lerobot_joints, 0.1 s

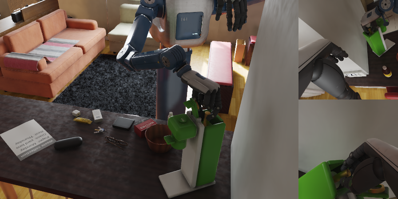R joints 65 26 -38 69 64 -63 -32, 1007 -189 387, 35 4 -94, 59 76 25, 12, tips 22 43 177, 36 79 179, 9 74 178, -14 61 79, -31 59 72. L joints 117 32 -79 116 85 -99 84, 603 27 635, 0 0 -100, -100 0 0, 136, tips 21 16 175, 30 -149 177, 6 -149 178, -18 -150 173, -40 -147 146. Torso joints 818. Camera 1801 -592 1033, -82 16 -55, 19 98 0
{"right_j1.pos": 65.5, "right_j2.pos": 26.0, "right_j3.pos": -38.1, "right_j4.pos": 68.8, "right_j5.pos": 64.1, "right_j6.pos": -63.1, "right_j7.pos": -32.3, "right_grip.pos": 9, "right_thumb_x.pos": 22.4, "right_thumb_y.pos": 42.7, "right_thumb_z.pos": 176.7, "right_index_x.pos": 35.7, "right_index_y.pos": 78.8, "right_index_z.pos": 178.8, "right_middle_x.pos": 8.9, "right_middle_y.pos": 73.8, "right_middle_z.pos": 177.5, "right_ring_x.pos": -14.3, "right_ring_y.pos": 61.1, "right_ring_z.pos": 79.4, "right_little_x.pos": -31.0, "right_little_y.pos": 59.4, "right_little_z.pos": 72.1, "left_j1.pos": 117.3, "left_j2.pos": 31.6, "left_j3.pos": -79.0, "left_j4.pos": 116.4, "left_j5.pos": 84.9, "left_j6.pos": -99.0, "left_j7.pos": 83.5, "left_grip.pos": 100, "left_thumb_x.pos": 21.4, "left_thumb_y.pos": 15.5, "left_thumb_z.pos": 175.3, "left_index_x.pos": 29.9, "left_index_y.pos": -148.5, "left_index_z.pos": 177.0, "left_middle_x.pos": 5.7, "left_middle_y.pos": -149.1, "left_middle_z.pos": 177.9, "left_ring_x.pos": -17.7, "left_ring_y.pos": -149.9, "left_ring_z.pos": 172.6, "left_little_x.pos": -39.8, "left_little_y.pos": -147.1, "left_little_z.pos": 145.8, "t1.pos": 818.3}

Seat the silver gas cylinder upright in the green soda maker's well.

{"right_j1.pos": 65.6, "right_j2.pos": 26.1, "right_j3.pos": -38.2, "right_j4.pos": 69.0, "right_j5.pos": 64.0, "right_j6.pos": -63.3, "right_j7.pos": -32.1, "right_grip.pos": 0, "right_thumb_x.pos": 26.5, "right_thumb_y.pos": 76.9, "right_thumb_z.pos": 164.0, "right_index_x.pos": 29.3, "right_index_y.pos": 58.2, "right_index_z.pos": 169.7, "right_middle_x.pos": 8.3, "right_middle_y.pos": 66.6, "right_middle_z.pos": 174.0, "right_ring_x.pos": -14.5, "right_ring_y.pos": 61.5, "right_ring_z.pos": 78.8, "right_little_x.pos": -30.4, "right_little_y.pos": 59.4, "right_little_z.pos": 72.2, "left_j1.pos": 117.3, "left_j2.pos": 31.7, "left_j3.pos": -78.9, "left_j4.pos": 116.5, "left_j5.pos": 84.9, "left_j6.pos": -99.0, "left_j7.pos": 83.6, "left_grip.pos": 100, "left_thumb_x.pos": 21.4, "left_thumb_y.pos": 15.5, "left_thumb_z.pos": 175.3, "left_index_x.pos": 29.9, "left_index_y.pos": -148.5, "left_index_z.pos": 177.0, "left_middle_x.pos": 5.7, "left_middle_y.pos": -149.1, "left_middle_z.pos": 177.9, "left_ring_x.pos": -17.7, "left_ring_y.pos": -149.9, "left_ring_z.pos": 172.6, "left_little_x.pos": -39.8, "left_little_y.pos": -147.1, "left_little_z.pos": 145.8, "t1.pos": 818.7}
